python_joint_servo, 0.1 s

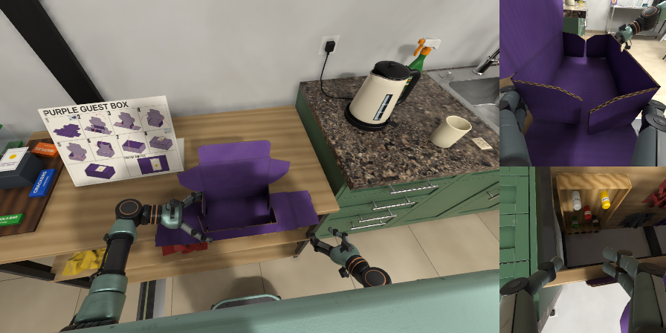R joints -41 22 101 89 -8 -158, 346 -301 770, 81 21 -55, -18 98 9, 56, tips 0 -37 146, 12 36 147, -12 36 147. L joints 2 11 80 79 -86 -7, 429 95 854, 4 -93 -37, -100 -5 0, 126, tips 0 84 140, 12 -79 142, -12 -80 143. Torso joints 780. Base. Head -7 54. Camera 124 -9 1532, 58 -7 -81, -12 -99 0
right.servo_j([-0.711, 0.392, 1.755, 1.561, -0.148, -2.764])
right.gripper.move(0.056)
right.move_thumb(0.000, -0.037, 0.146)
right.move_index(0.012, 0.036, 0.147)
right.move_middle(-0.012, 0.036, 0.147)
left.servo_j([0.033, 0.185, 1.394, 1.380, -1.505, -0.128])
left.gripper.move(0.126)
left.move_thumb(0.000, 0.084, 0.140)
left.move_index(0.012, -0.079, 0.142)
left.move_middle(-0.012, -0.080, 0.143)
torso.move(0.780)
base.move(0.000, 0.000, 0.000)
head.move(-0.121, 0.942)

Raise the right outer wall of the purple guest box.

right.servo_j([-0.645, 0.361, 1.720, 1.394, -0.180, -2.620])
left.servo_j([0.034, 0.185, 1.393, 1.381, -1.505, -0.128])
left.move_thumb(0.000, 0.069, 0.146)
left.move_index(0.012, -0.067, 0.146)
left.move_middle(-0.012, -0.068, 0.148)
